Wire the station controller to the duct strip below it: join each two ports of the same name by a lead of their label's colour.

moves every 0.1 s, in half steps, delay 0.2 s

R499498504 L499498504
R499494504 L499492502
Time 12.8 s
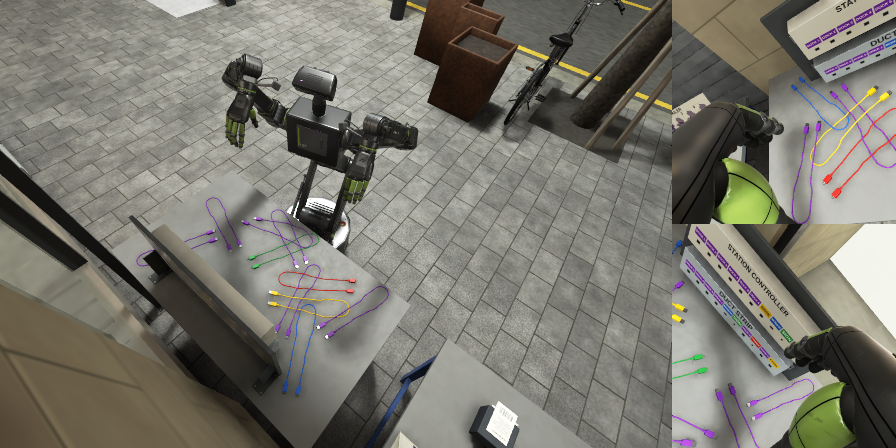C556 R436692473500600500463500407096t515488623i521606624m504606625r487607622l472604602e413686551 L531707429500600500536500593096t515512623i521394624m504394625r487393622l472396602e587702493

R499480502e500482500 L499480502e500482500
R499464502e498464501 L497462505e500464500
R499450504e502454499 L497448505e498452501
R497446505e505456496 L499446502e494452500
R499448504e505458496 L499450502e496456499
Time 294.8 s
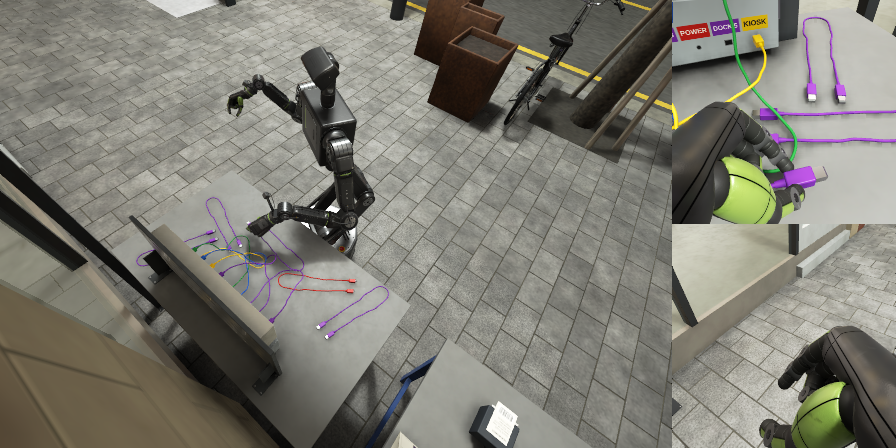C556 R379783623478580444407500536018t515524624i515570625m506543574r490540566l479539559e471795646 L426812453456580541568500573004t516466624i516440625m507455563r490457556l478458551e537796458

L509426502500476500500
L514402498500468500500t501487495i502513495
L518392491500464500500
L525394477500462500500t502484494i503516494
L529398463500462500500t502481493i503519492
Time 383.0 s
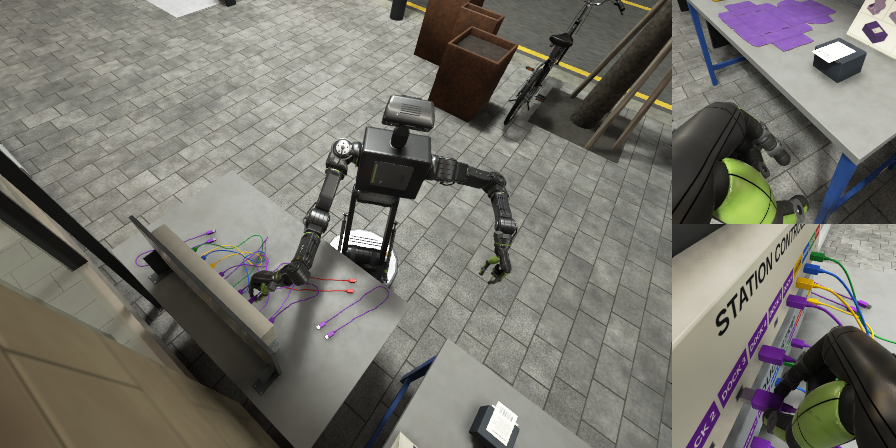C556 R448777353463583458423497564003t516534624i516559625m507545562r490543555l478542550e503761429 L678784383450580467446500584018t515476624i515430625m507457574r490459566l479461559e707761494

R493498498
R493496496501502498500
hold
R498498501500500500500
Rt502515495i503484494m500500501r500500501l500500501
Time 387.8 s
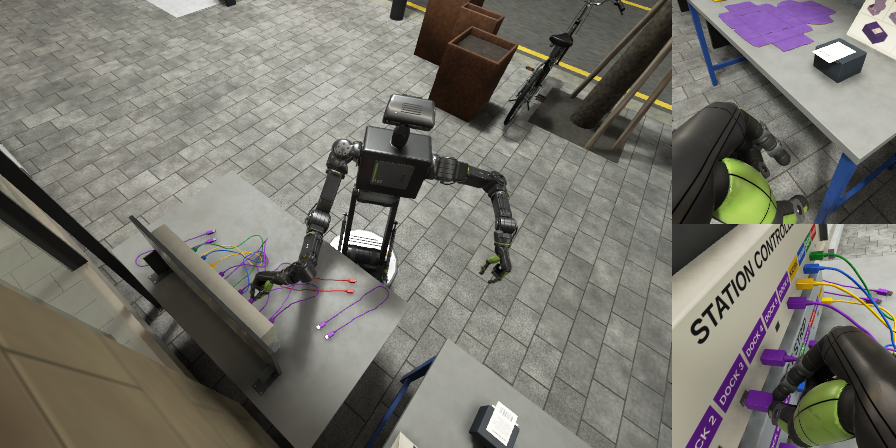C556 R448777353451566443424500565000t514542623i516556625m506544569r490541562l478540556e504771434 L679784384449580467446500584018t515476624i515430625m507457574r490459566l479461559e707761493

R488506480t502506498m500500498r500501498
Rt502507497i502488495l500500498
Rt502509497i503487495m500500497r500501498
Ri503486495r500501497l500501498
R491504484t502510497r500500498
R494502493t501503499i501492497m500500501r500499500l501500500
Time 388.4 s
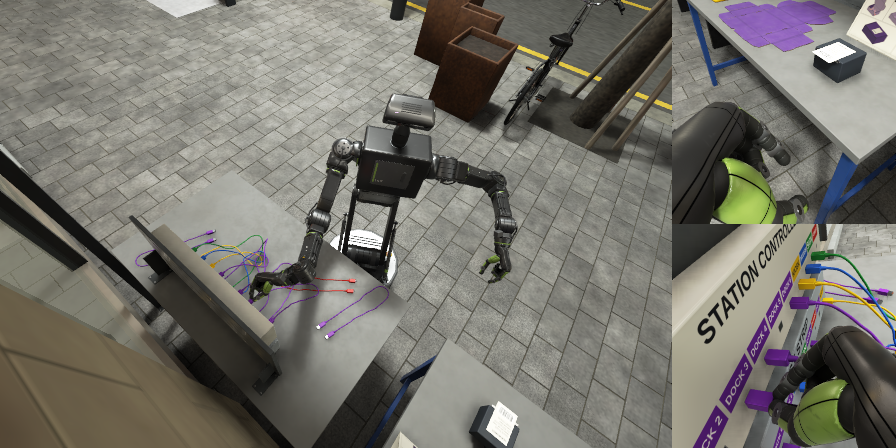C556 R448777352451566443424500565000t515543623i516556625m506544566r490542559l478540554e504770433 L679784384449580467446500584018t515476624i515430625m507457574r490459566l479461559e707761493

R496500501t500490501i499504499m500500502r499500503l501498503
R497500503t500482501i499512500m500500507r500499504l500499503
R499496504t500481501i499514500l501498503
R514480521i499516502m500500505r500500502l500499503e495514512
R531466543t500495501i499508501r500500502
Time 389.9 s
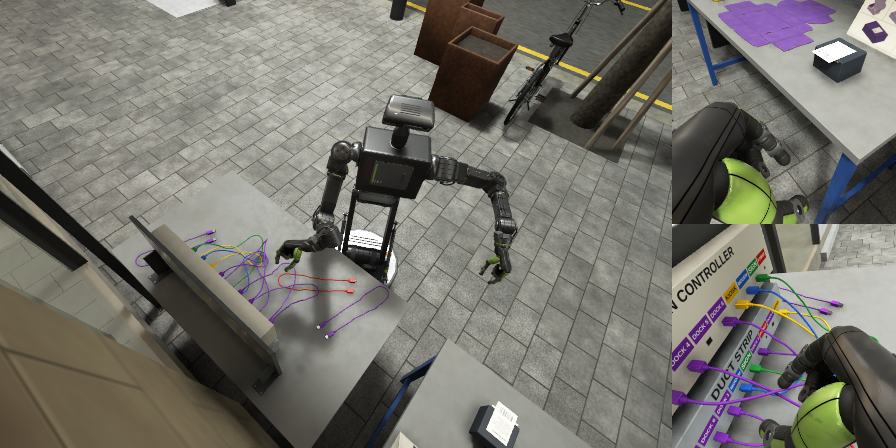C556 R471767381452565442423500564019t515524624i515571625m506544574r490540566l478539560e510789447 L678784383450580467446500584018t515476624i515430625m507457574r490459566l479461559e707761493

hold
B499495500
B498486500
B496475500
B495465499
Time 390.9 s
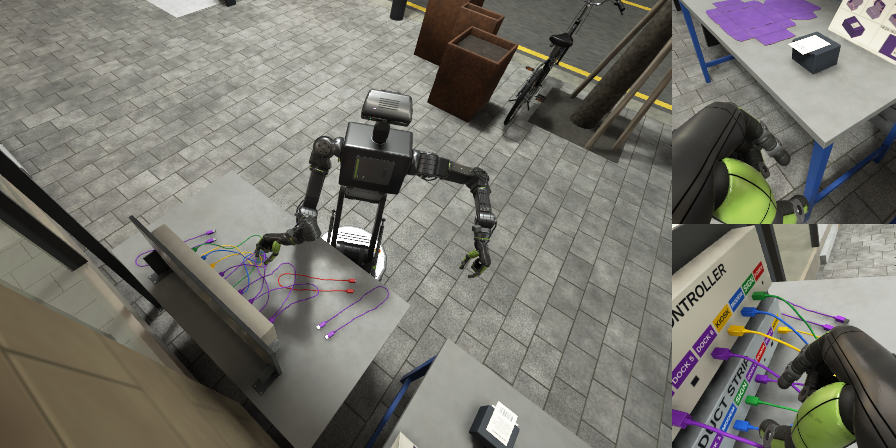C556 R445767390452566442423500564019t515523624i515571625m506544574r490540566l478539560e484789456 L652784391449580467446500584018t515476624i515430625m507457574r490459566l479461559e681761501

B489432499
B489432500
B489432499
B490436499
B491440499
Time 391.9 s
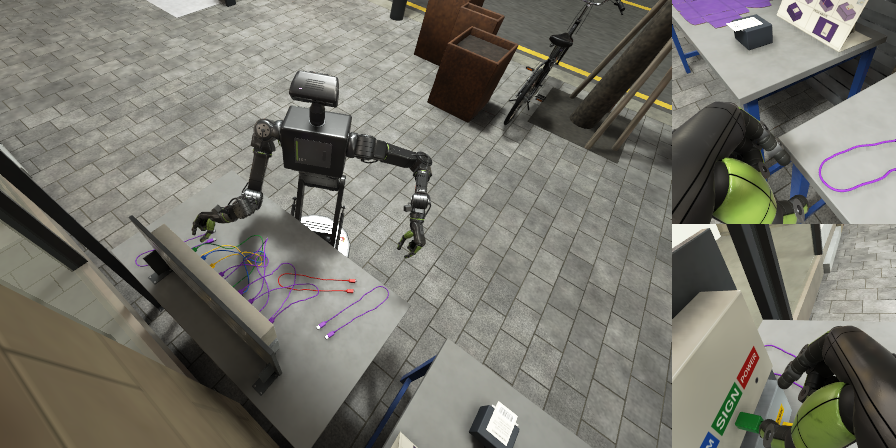C556 R383767411452566442424500564019t515523624i515571625m506544574r490540566l478539560e423789476 L590784411450580468446500584018t515476624i515430625m507457574r490459566l479461559e620761521

B498490500
hold
hold
hold
hold
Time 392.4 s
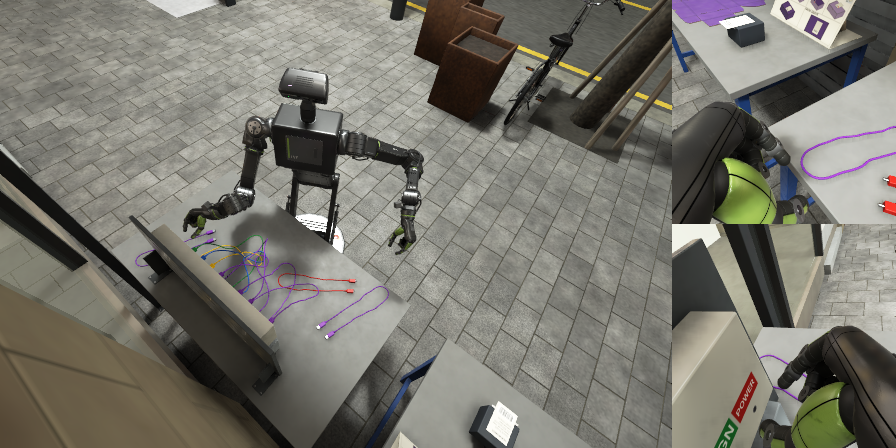C556 R379767412451566442423500564019t515523624i515571625m506544574r490540566l478539560e417789478 L585784413449580468446500584018t515476624i515430625m507457574r490459566l479461559e615761523

hold
hold
hold
hold
hold
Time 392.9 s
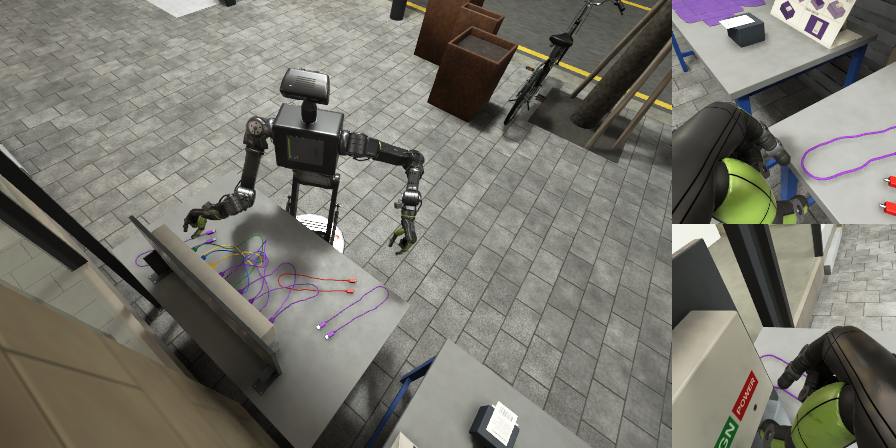C556 R378767413451566442424500564019t515523624i515571625m506544574r490540566l478539560e417789478 L585784413449580468446500584018t515476624i515430625m507457574r490459566l479461559e615761523

R498504507
R488528524
R481554543
R477566552500494500500
R480562549500488500500
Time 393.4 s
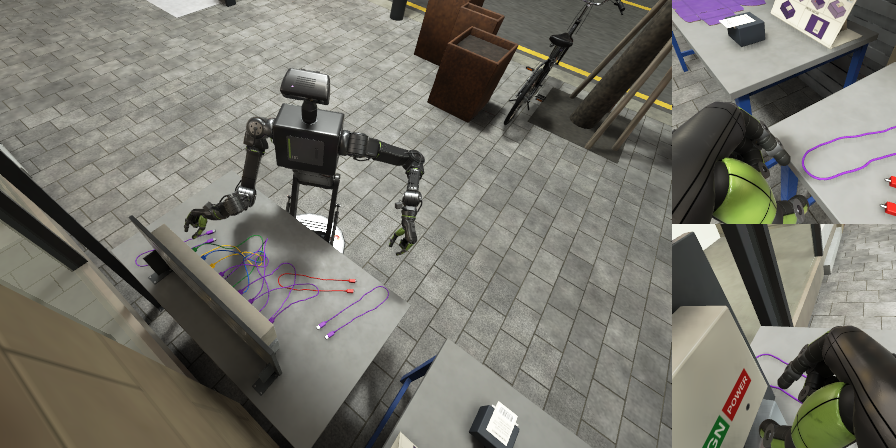C556 R377773417451566442424500564019t515523624i515571625m506544574r490540566l478539560e417794484 L585784413449580468446500584018t515476624i515430625m507457574r490459566l479461559e615761523

R485544535501478498500e479534574
R489524522501468498500
R490514515502462499500
R492514515502462499500
R491514513502462499500
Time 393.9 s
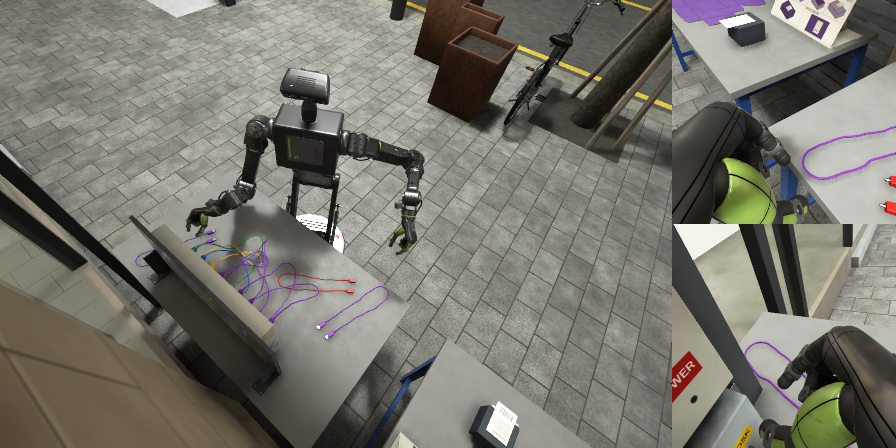C556 R374784424466567434411500545019t515523624i515571625m506544574r490540566l478539560e412802503 L585784413449580468446500584018t515476624i515430625m507457574r490459566l479461559e615761523

R491514513502462499500
R491514513504460499500
R491514513504462499500e461496563
R491516513502462499500e460490565
R491516511502462499500
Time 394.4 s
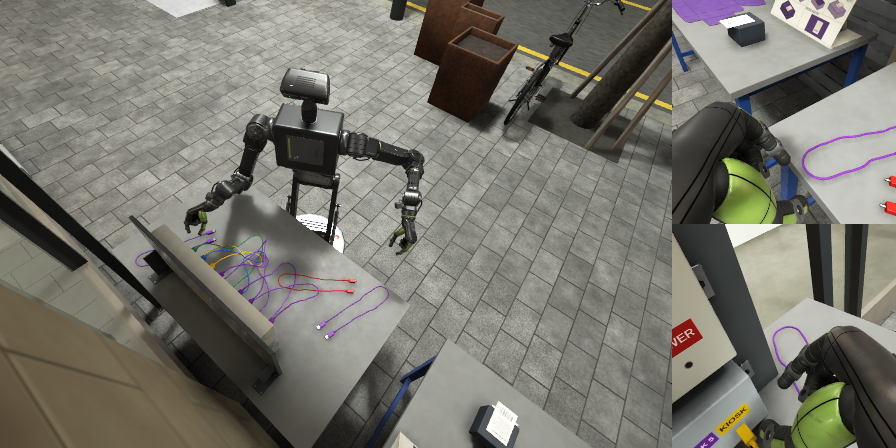C556 R373788427492569428401500511019t515523624i515571625m506544574r490540566l478539560e403803520 L585784413449580468446500584018t515476624i515430625m507457574r490459566l479461559e615761523

R491514511502462499500
R491514511502462499500
R492516510502462501500
R492516510502462501500
R492516508502462501500
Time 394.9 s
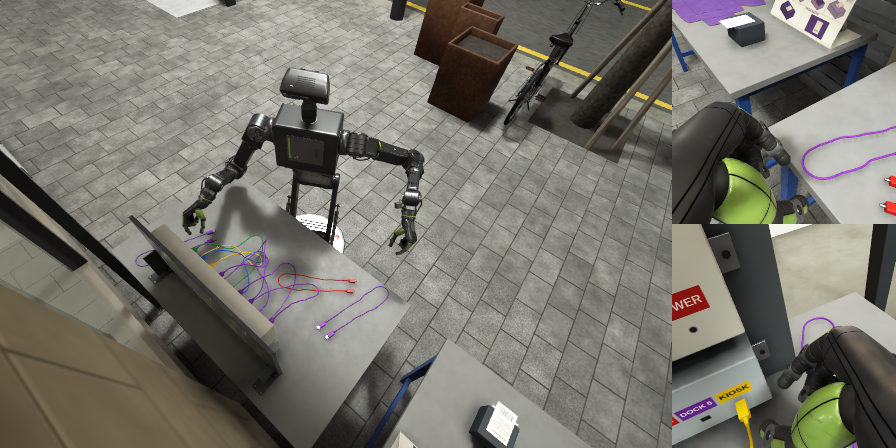C556 R372793430517571432403500475019t515523624i515571625m506544574r490540566l478539560e394799535 L585784413449580468446500584018t515476624i515430625m507457574r490459566l479461559e615761523

R492516508502462499500
R492516508502462499500
R494516508502462501500
R494516508502462501500
R495516505502460501500
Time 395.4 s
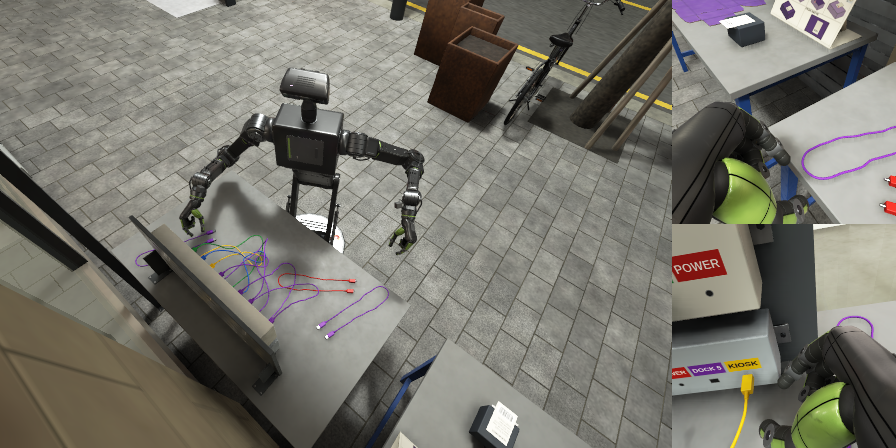C556 R371797432537572442416500446019t515523624i515571625m506544574r490540566l478539560e385791544 L585784413449580468446500584018t515476624i515430625m507457574r490459566l479461559e615761523

R495516505502462501500
R495516505501462502500
R495516505501462502500
R495516505501462504500
R497514505501462504500
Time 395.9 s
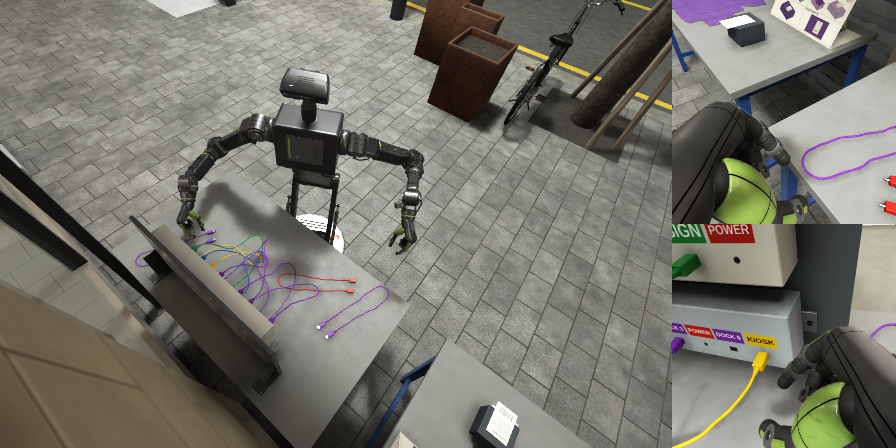C556 R370802435555574462443500418019t515523624i515571625m506544574r490540566l478539560e373778547 L585784413449580468446500584018t515476624i515430625m507457574r490459566l479461559e615761523

R499516504501460502500
R499516504501460502500
R499516504501462504500
R499516504501462504500
R501516502501460504500
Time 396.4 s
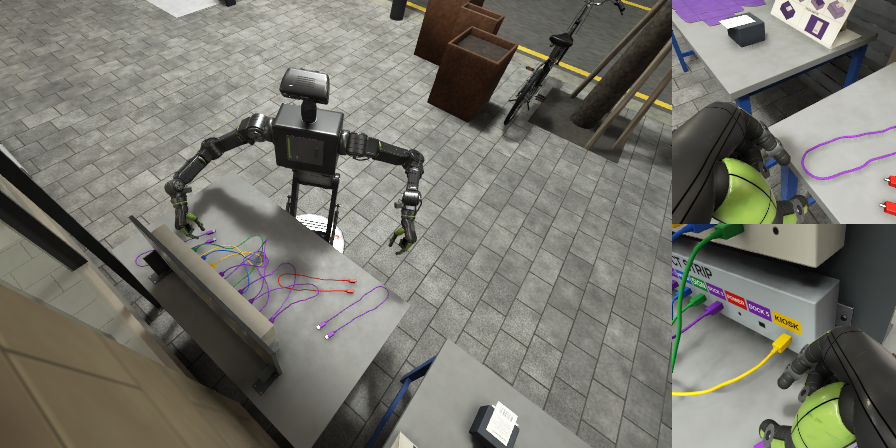C556 R370807437563576484475500403019t515523624i515571625m506544574r490540566l478539560e370776539 L585784413449580468446500584018t515476624i515430625m507457574r490459566l479461559e615761523

R501518502499460504500
R501518502499462504500
R503518503499462504500
R503516503499462504500
R503516503499462504500
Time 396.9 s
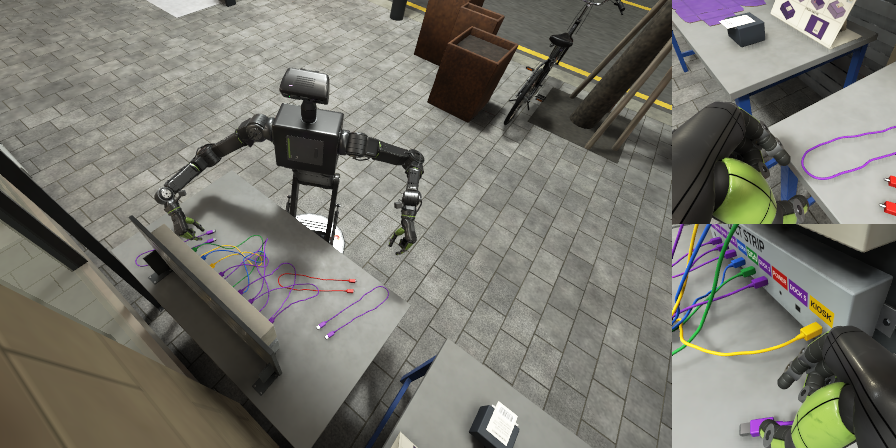C556 R370811438562578505508500400019t515523624i515571625m506544574r490540566l478539560e369776528 L585784413449580468446500584018t515476624i515430625m507457574r490459566l479461559e615761523

R504516501499462502500
R507520502499466502500
R505522503499474502500
R503516503501486502500
hold
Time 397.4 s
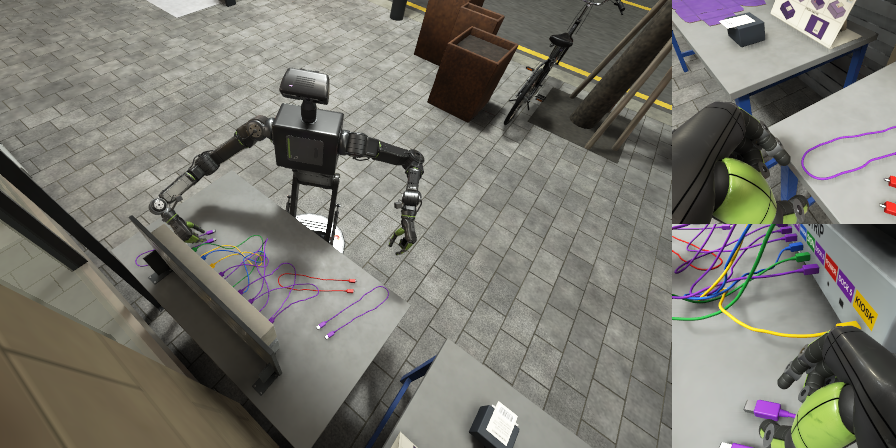C556 R371817440555580525542499409019t515523624i515571625m506544574r490540566l478539560e371775512 L585784413449580468446500584018t515476624i515430625m507457574r490459566l479461559e615761523

R501498502
hold
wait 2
R502500499
hold
hold
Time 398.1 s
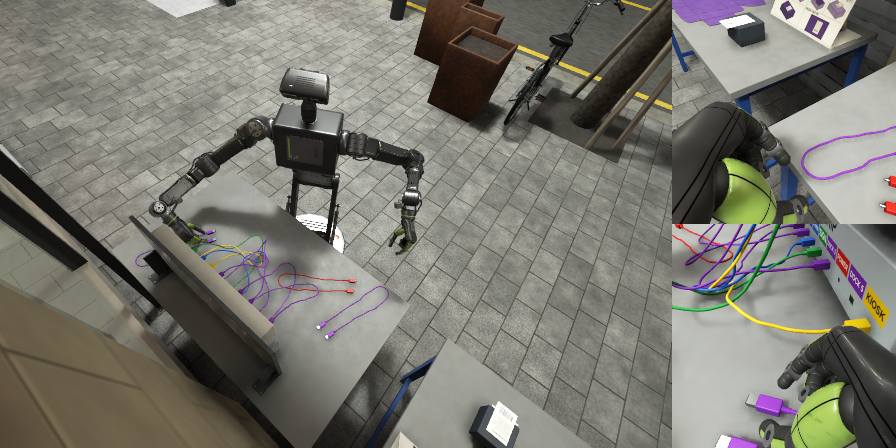C556 R371818440554580526543500410019t515523624i515571625m506544574r490540566l478539560e371775510 L585784413449580468446500584018t515476624i515430625m507457574r490459566l479461559e615761523

hold
R509506493500498500500t500504499i500496499
R515516488t502521495i503479494m500500498r500500498l501500498
R514530490500498500500t500505499i500495499m499500500r499500500l501500500
R505536496t502521493i503480493m500500498r500501498l501500498
R501532502t499492503i498509503m500500501r500500501l500500501
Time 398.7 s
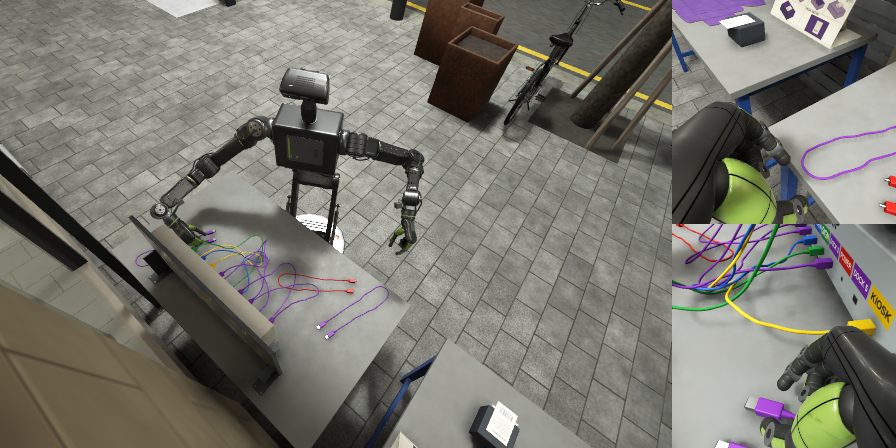C556 R373820438554580527544500410010t516529623i516565624m506544574r490540566l478539559e372776509 L585784413449580468446500584018t515476624i515430625m507457574r490459566l479461559e615761523

R499520502t500508498i500493498m500500499r500500499l500500499
R499518504t499505499i500496499m500500497r500500497l500500497
Rt497502500i500496499r500500497l501500497
Rt497499501i500499500m500500497r500500497
Rt496497501i499502501m500500497r500500497l501501498
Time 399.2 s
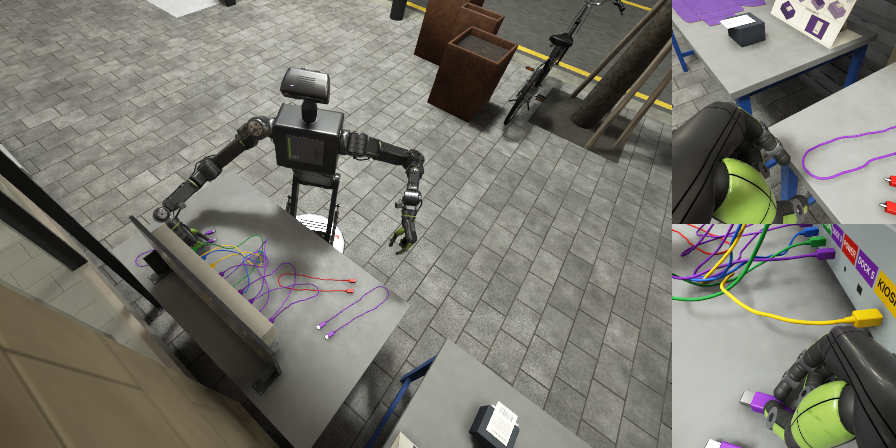C556 R373825437554580526545499410000t519539621i517557622m506544571r490540563l479539557e374776506 L585784413449580467446500584018t515476624i515430625m507457574r490459566l479461559e615761523

Rt496495502i499504502m500500497l500500498
Rt496494502i499505502m500500497r500501498l500501498
Rt495493503m500500499
Rm500500501r500501501l500500501
Rm500500503r500500502l500499502
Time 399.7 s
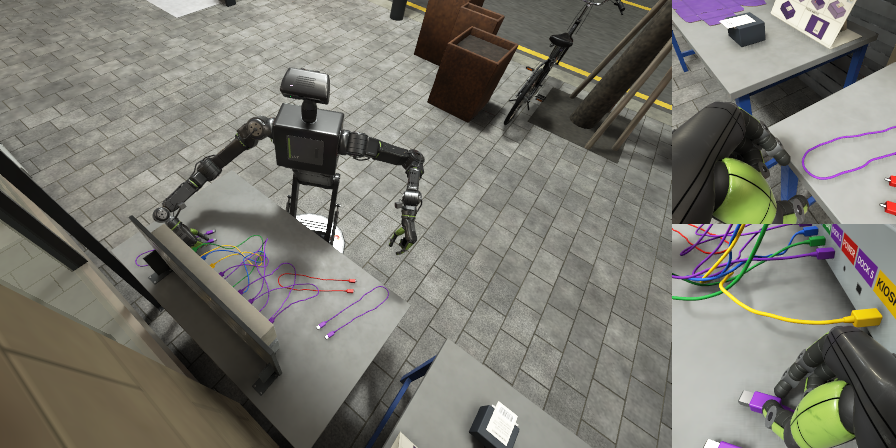C556 R373825437554580526545499410000t521539621i516562625m506544567r490541559l479540554e374776506 L585784413449580468446500584018t515476624i515430625m507457574r490459566l479461559e615761523

Rt493487503i499505501m500500505r500499505l500499505
Rt491484503i499504501m500501504
R505514505t490482503m500501503r500500504l500500504
R504500505t489484503m500500502
R498478501t495494501
R481482493t497497500m500500501
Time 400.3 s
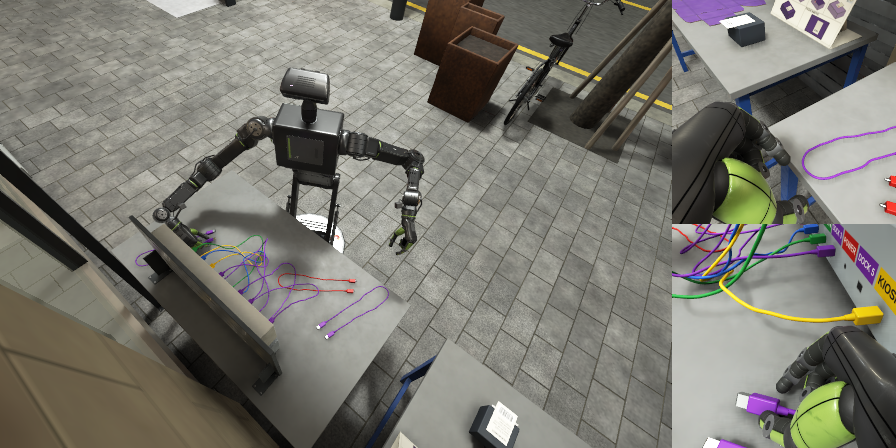C556 R374826437554580527545500411015t515525624i515566626m506544572r490540565l478539559e374777506 L585784413449580468446500584018t515476624i515430625m507457574r490459566l479461559e615761523

R469494484498502501500t503505500m500500501
R476510488t504507499
R493518496
R507516504
R515506510
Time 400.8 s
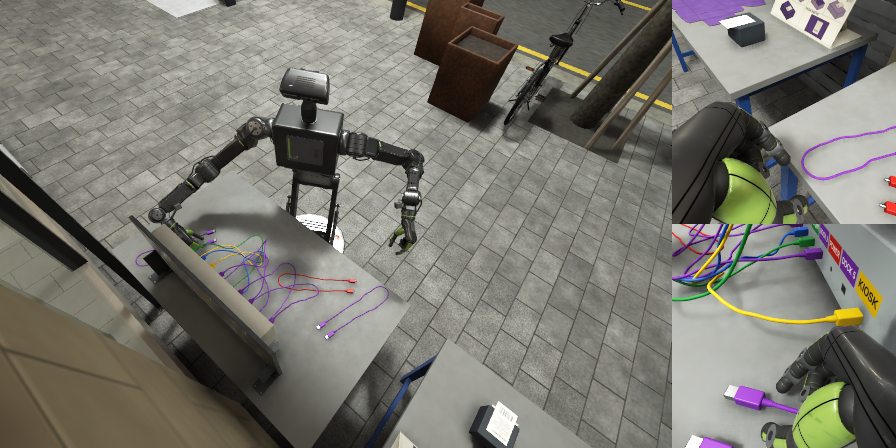C556 R369825435554580526544500410015t514525625i515566626m506544574r490540566l478539560e374774500 L585784413449580468446500584018t515476624i515430625m507457574r490459566l479461559e615761523

R523506515
R523504515
R515504510t498500500
hold
hold
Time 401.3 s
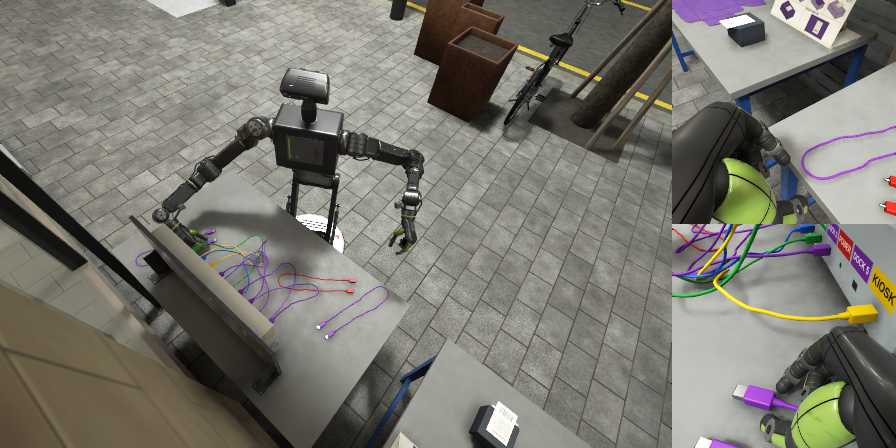C556 R373826437554580526544500410012t516528624i515566626m506544574r490540566l478539560e374777506 L585784413449580468446500584018t515476624i515430625m507457574r490459566l479461559e615761523

Rt498499500i500501499
hold
R504506501t497499501i499501500
R506506498500498500500t498503501i500498501
R506506498t499504500
Rt499506500i501495500
R502506501t498507500i500494500
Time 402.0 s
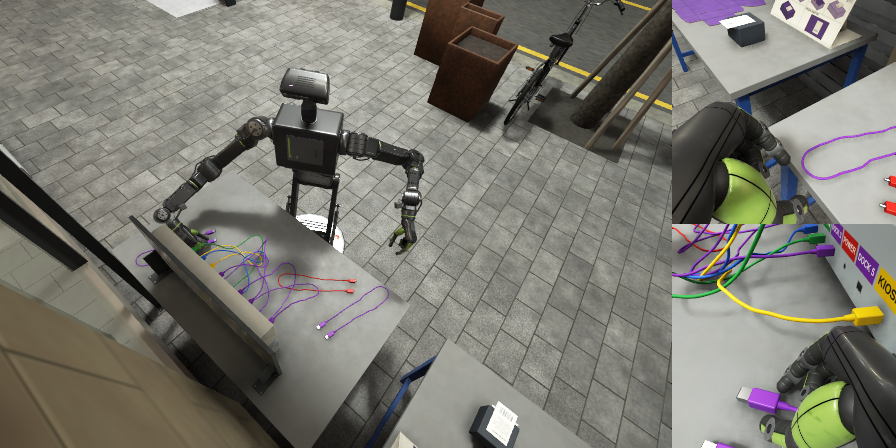C556 R373826437554580527545500411011t517528625i515565626m506544574r490540566l478539560e374777505 L585784413449580468446500584018t515476624i515430625m507457574r490459566l479461559e615761523

Rt498506500i500494500
Rt498507499i500494500
Rt498504499i500497499
Rt499515495i502486495m500500499r500500499l501500499
Rt501526489i505476489m500500497r500500497l501500497
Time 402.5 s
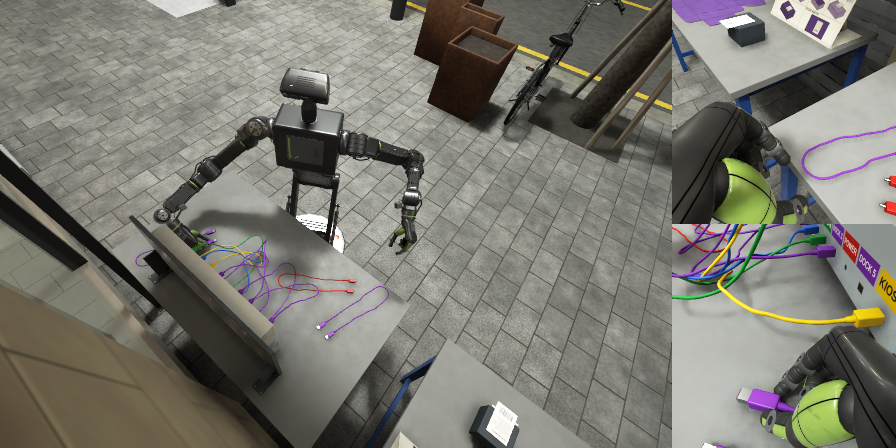C556 R374826436554580526545499411004t517533625i515561626m506544574r490540566l478539560e374777505 L585784413449580468446500584018t515476624i515430625m507457574r490459566l479461559e615761523

Rt502533485i506469485
Rm500500497r500500497
Rm500500497r500500497l500500498
Rm500500497l500500498
Rm500500497r499500497l500500498
Rm500500497r499500497l501501498
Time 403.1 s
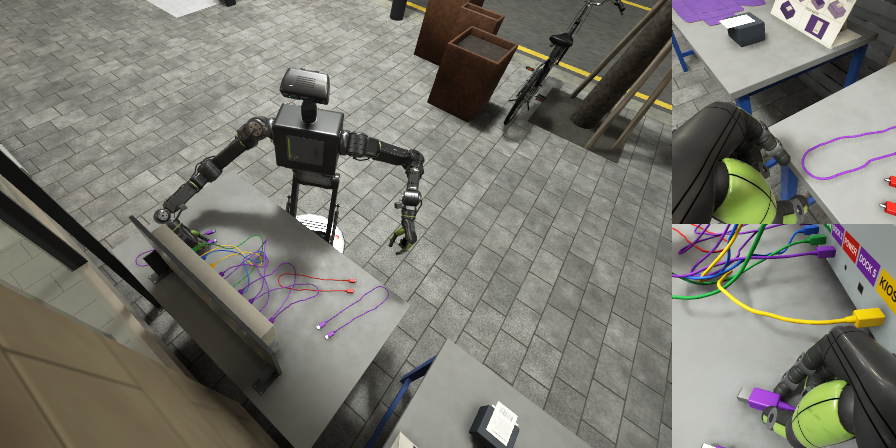C556 R374826436554580526545499411002t517535625i516559626m507544570r491540562l479539557e374777505 L585784413449580468446500584018t515476624i515430625m507457574r490459566l479461559e615761523

R501504504
R501502504m500500497r500501497l500501498
R501496504
R501488504
R501470502t501528488i505472487m500501498r500501499l500501498
R501456502t500520493i503480492m500501498
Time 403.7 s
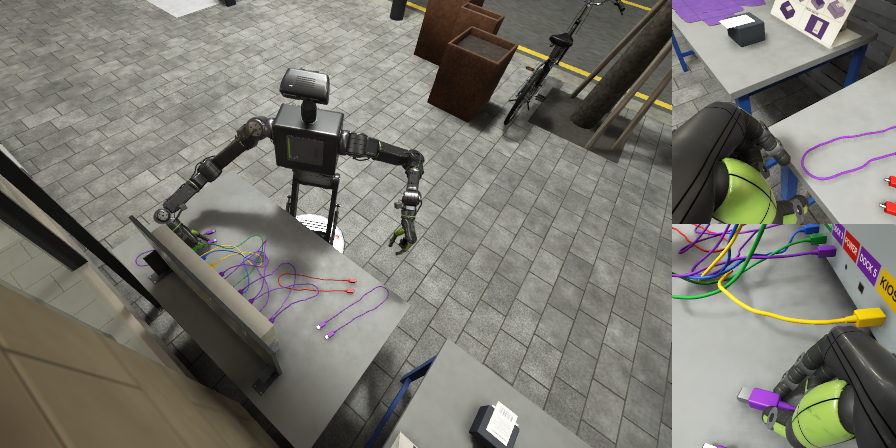C556 R374825437554580527545500411002t517535625i516559626m507544565r490541557l478541552e374777506 L585784413449580468446500584018t515476624i515430625m507457574r490459566l479461559e615761523

R499448502t499515495i502485494m500501498r500501499
R499450502t500515495r500501499
R501468502r500502499
R501488502
hold
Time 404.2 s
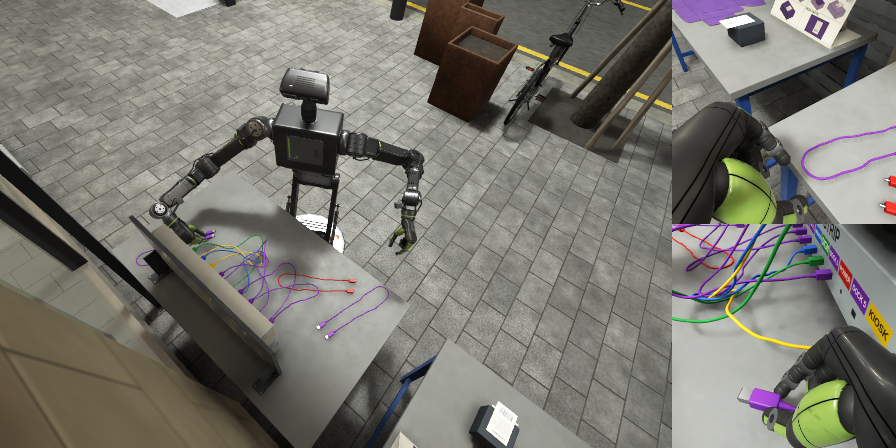C556 R374815437554580526545500411003t517535625i515560625m507546562r490542556l478542551e372775508 L585784413449580468446500584018t515476624i515430625m507457574r490459566l479461559e615761523

hold
R502496508502516499500
R504492513501532498500e488508570
R505488519499538498500t501516494i503483494
R505486519500540500500t501515495i503484495
R507488517500540500500
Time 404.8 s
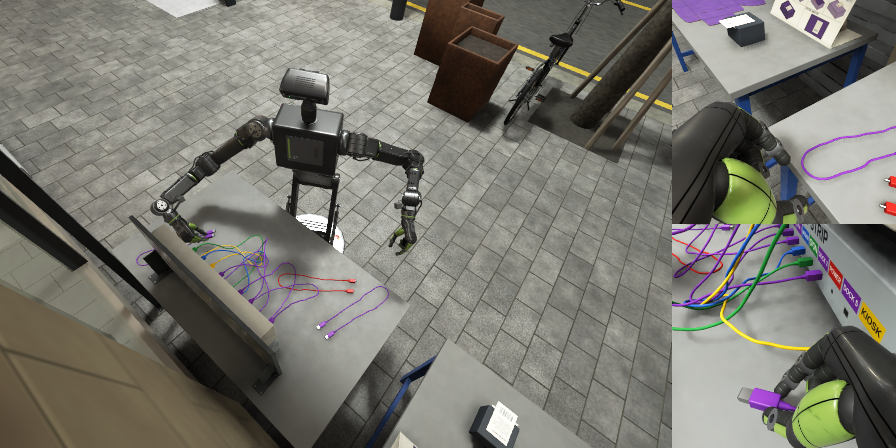C556 R374814438557580519531500405003t517535625i515560625m507546562r490543555l478542551e369776520 L585784413449580468446500584018t515476624i515430625m507457574r490459566l479461559e615761523

R507488517499538498500
R506490515499538498500
R506490515500540500500
R507490517500540500500
R509488516500540500500
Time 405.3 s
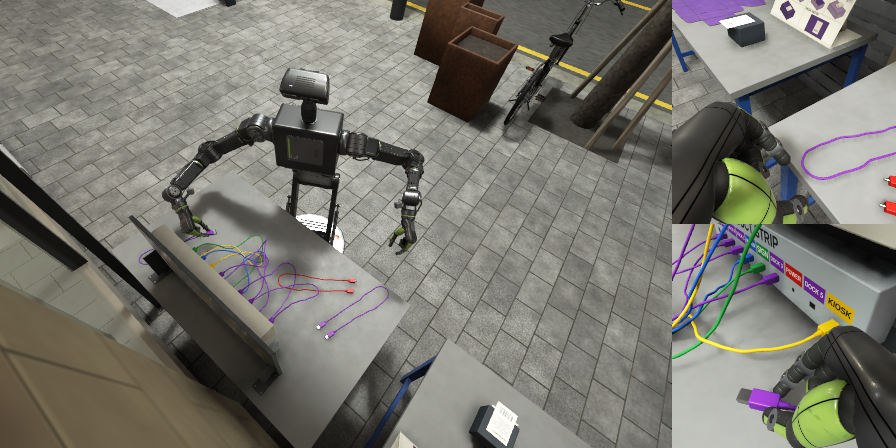C556 R376811441560580497495500400003t517535625i516560626m507546562r490543555l478542551e370776540 L585784413449580468446500584018t515476624i515430625m507457574r490459566l479461559e615761523

R508490514500538500500
R510490514501538498500
R509488512501538498500
R511488509500540500500e528518534
R512488505500540500500e535532522
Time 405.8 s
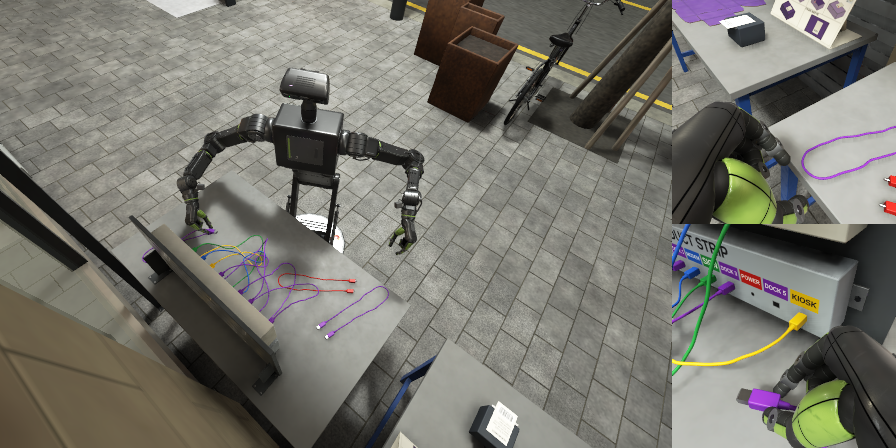C556 R378808444556580478463500407003t517535625i516560626m507546562r490543555l478542551e372775552 L585784413449580468446500584018t515476624i515430625m507457574r490459566l479461559e615761523

R512490499499538498500
R509492493499538498500t502515495
R507494488502540499500
R506498486502540499500
R505498486500538500500
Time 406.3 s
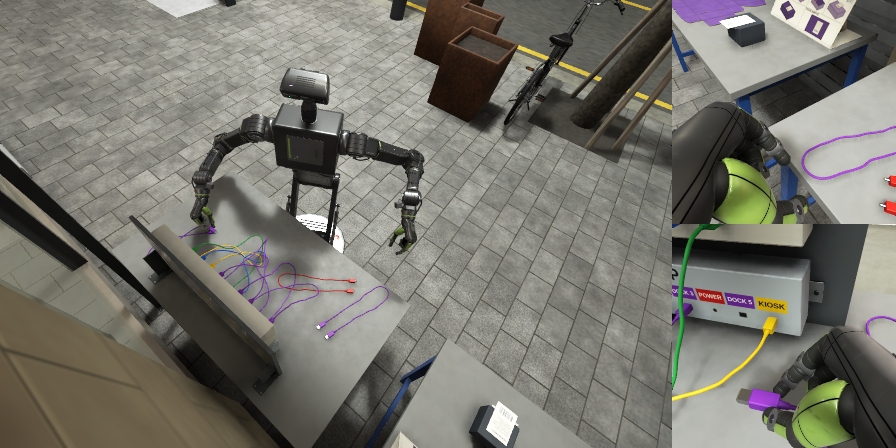C556 R380806444543579457430500429003t517535625i516560626m507546562r490543555l478542551e383786556 L585784413449580467446500584018t515476624i515430625m507457574r490459566l479461559e615761523

R505500486500538500500
R505500486500540500500
R505500486500540500500
R504500484500538500500
R504502484502538501500
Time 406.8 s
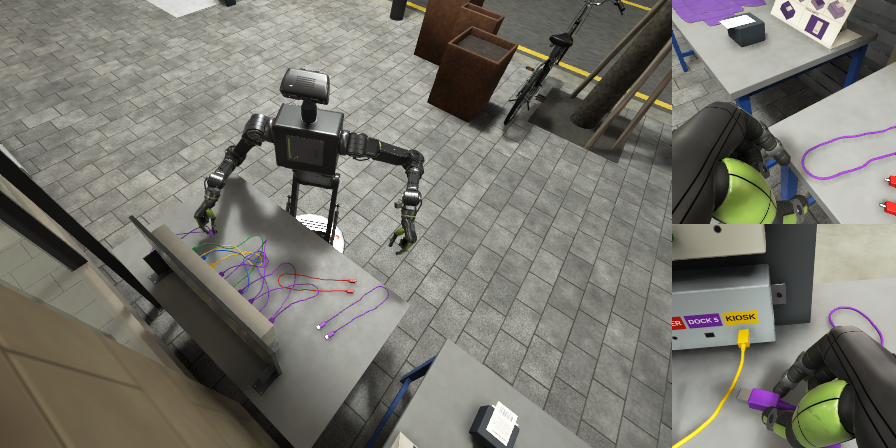C556 R381805440525579444409500459003t517535625i516560626m507546562r490543555l478542551e397799547 L585784413449580468446500584018t515476624i515430625m507457574r490459566l479461559e615761523

R504502484502540499500
R504502484500540500500
R504502484500540500500e545518444
R504502484502538499500e540512443
R504504484502538499500t503515495i502484494e540510441
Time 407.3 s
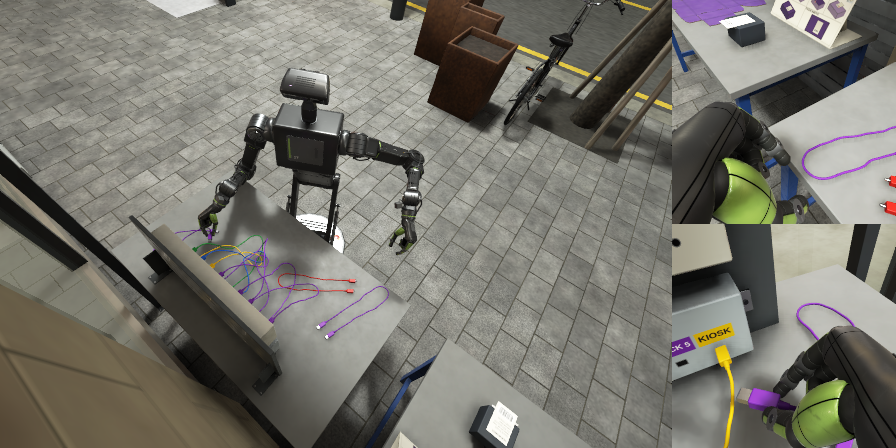C556 R382806435504579439400500494003t517535625i516560626m507546562r490543555l478542551e410806532 L585784413449580468446500584018t515476624i515430625m507457574r490459566l479461559e615761523

R506504484500540500500e532506442
R506504484500540500500e512498445
R504502484500538500500t501515495e511494443
R502502485502538499500
R502504485502538499500
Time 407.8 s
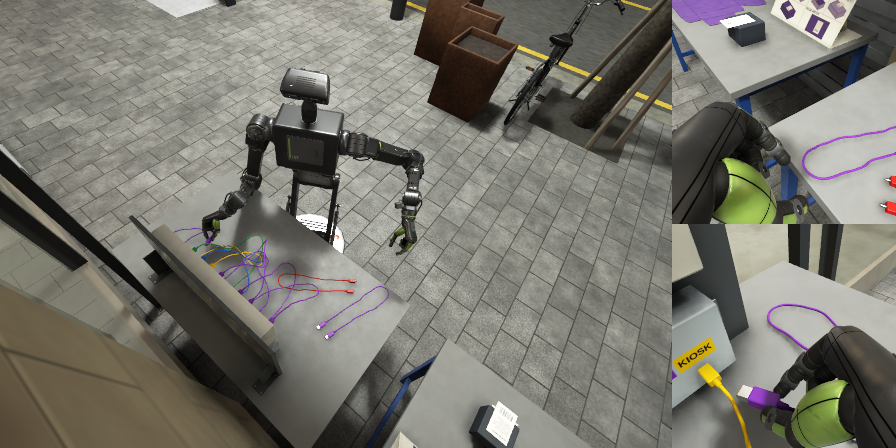C556 R383807431482579442405500530003t519534625i516560626m507546562r490543555l478542551e417807516 L585784413449580468446500584018t515476624i515430625m507457574r490459566l479461559e615761523

R505504482500538500500
R507508471500534500500
R509512456500528500500
R515522436500516500500
R521530419e517472435
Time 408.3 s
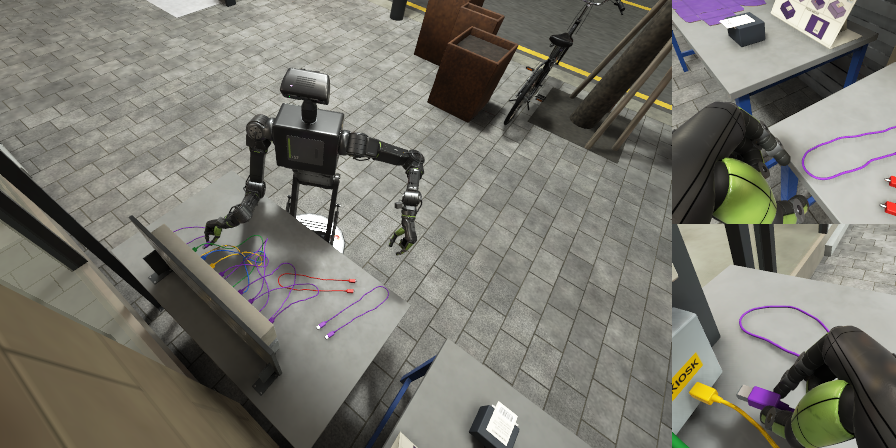C556 R384808425464579451420500560003t519534625i516560626m507546562r490543555l478542551e426804500 L585784413449580468446500584018t515476624i515430625m507457574r490459566l479461559e615761523

R517528427t500516495i503483494
R508522448t498520492i503480492
R503512474t499524491i504477491
Rt499522492i503479492
Rt500515495i503485495
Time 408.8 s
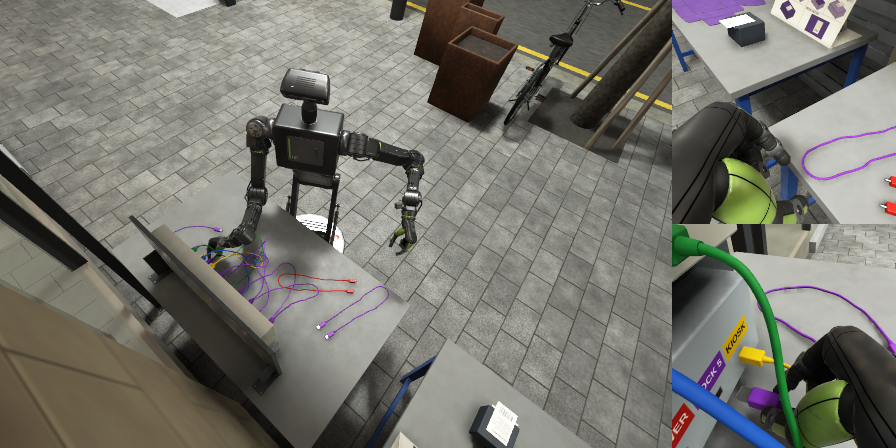C556 R388815408461579453423499564003t517535625i515560626m507546562r490543555l478542551e429798487 L585784413449580468446500584018t515476624i515430625m507457574r490459566l479461559e615761523

Rt500515495i503484494
R499500502
hold
R497500497503504503500
R491498490508508512500
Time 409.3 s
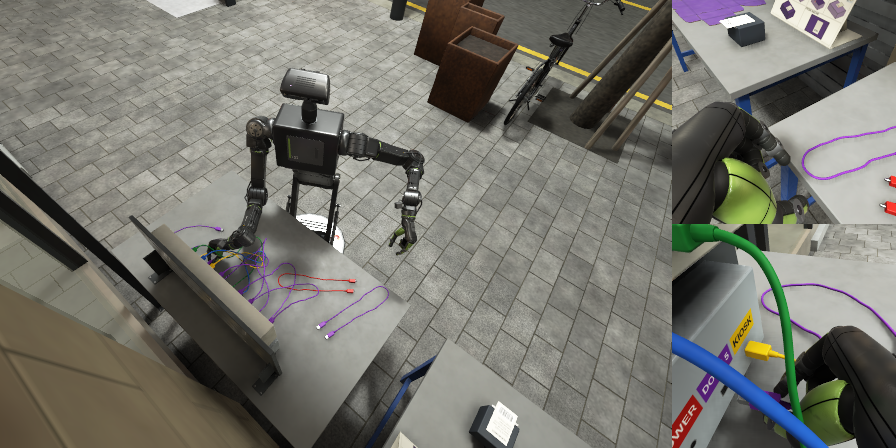C556 R388815408461579453423500563003t516535625i516560626m507546562r490543555l478542551e429798487 L585784413449580468446500584018t515476624i515430625m507457574r490459566l479461559e615761523

R490496486508508514500
R491498488
R492498494
hold
hold
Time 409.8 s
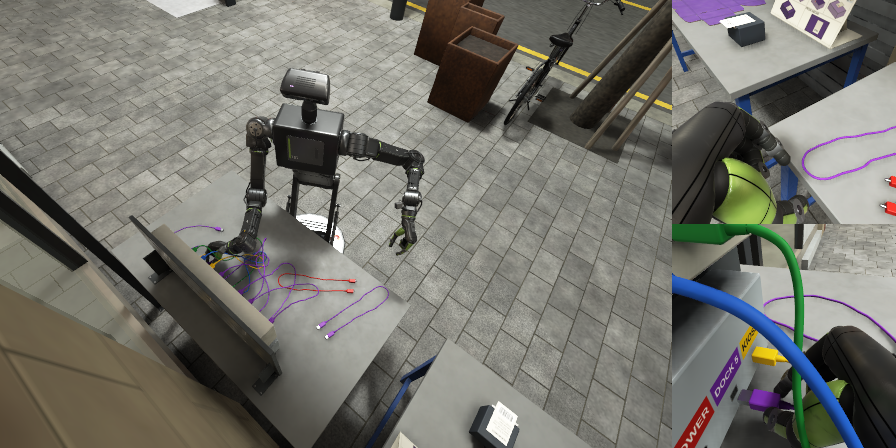C556 R386815405453578458426491567003t516535625i516560626m507546562r490543555l478542551e429795483 L585784413449580468446500584018t515476624i515430625m507457574r490459566l479461559e615761523

hold
hold
R498500501497504497500
R496500499493506496500
R493498498
R493498498
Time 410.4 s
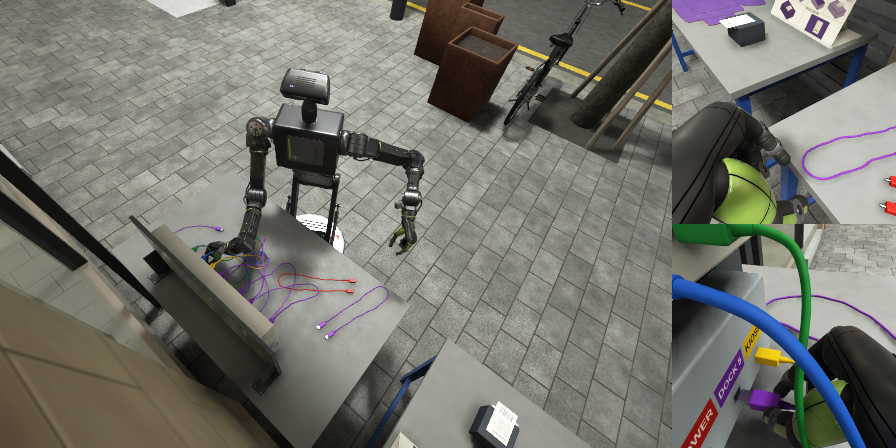C556 R386815405454578458426493567003t516535625i516560626m507546562r490543555l478542551e429795482 L585784413449580468446500584018t515476624i515430625m507457574r490459566l479461559e615761523

R493498496
R492498494
R492498492499500498500t501517494i503482494
R493498489497500497500t502520493i503479492
Rt503523491i504476490
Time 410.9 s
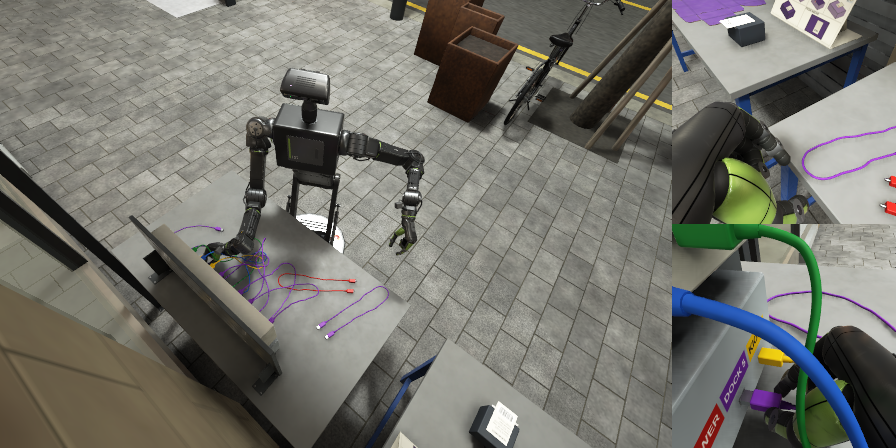C556 R385815403454578457428495569003t515535624i516561626m507546562r490543555l478542551e429794481 L585784413449580468446500584018t515476624i515430625m507457574r490459566l479461559e615761523

R494500493t504525489i505473488
R494500493t505528488i506470486
Rt505530486i503467483
Ri505467484
hold
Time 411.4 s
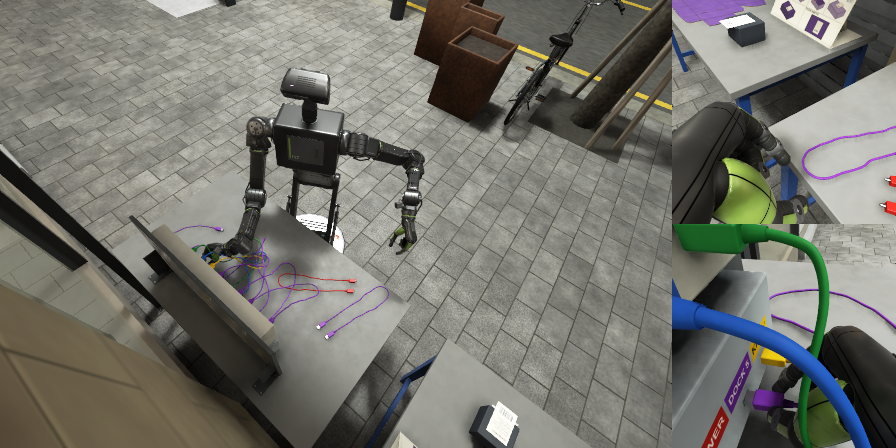C556 R384815403455578456428497569001t512537624i516561626m507546562r490543555l478542551e429793480 L585784413449580468446500584018t515476624i515430625m507457574r490459566l479461559e615761523

R499500496499506496500e495490489
R501498496500516494500e491476474
R499498496500518494500
R498500494
R496500495499496498500
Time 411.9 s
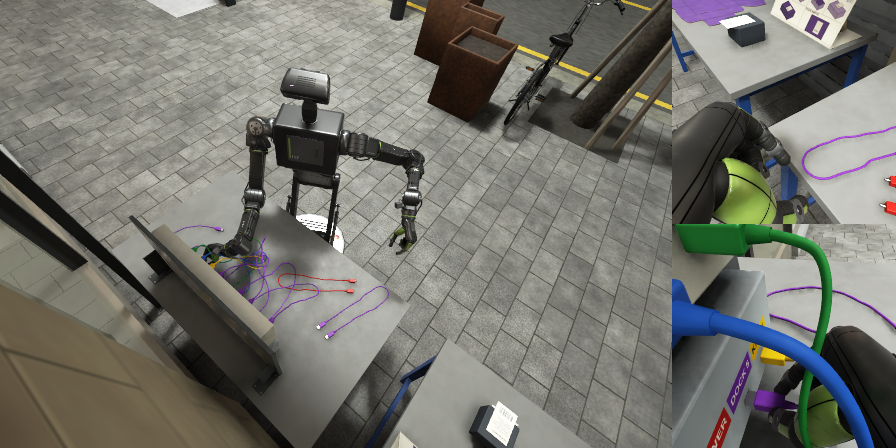C556 R385815402454579460433498574001t512537624i516561626m507546562r490543555l478542551e428790477 L585784413449580468446500584018t515476624i515430625m507457574r490459566l479461559e615761523

R493498496499482498500
R492500494497480497500
R493500489497488497500
R494500485497496497500
R493500483497498497500
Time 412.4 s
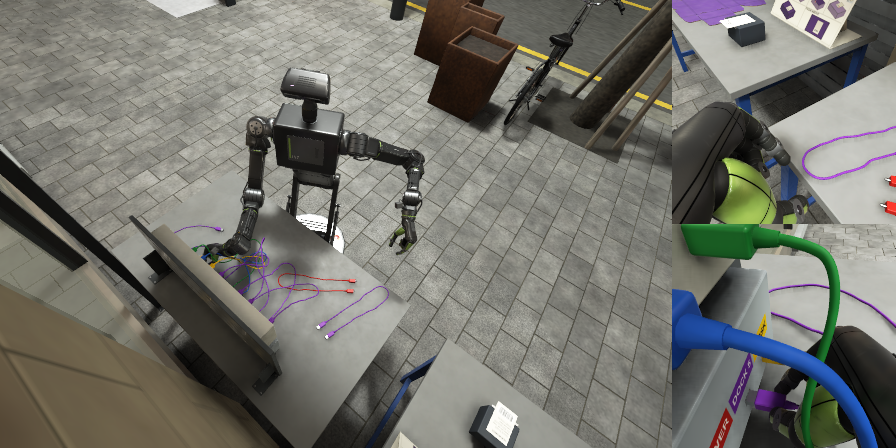C556 R384815402458580457429500570001t511537624i515561626m507546562r490543555l478542551e427792479 L585784413449580468446500584018t515476624i515430625m507457574r490459566l479461559e615761523

hold
hold
hold
R496500495t507528487i506467485r499500500
R499500502t506519492i505476490m500500502r500498502l500499501
